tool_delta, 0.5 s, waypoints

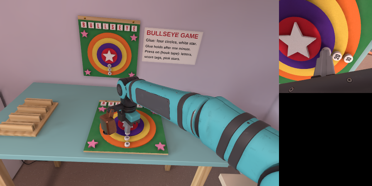R -13 551 579, 0 100 0, 61 0 -79, 0. Camera 600, 4 52 86, 100 -8 0

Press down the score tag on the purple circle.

R526542479499500500500
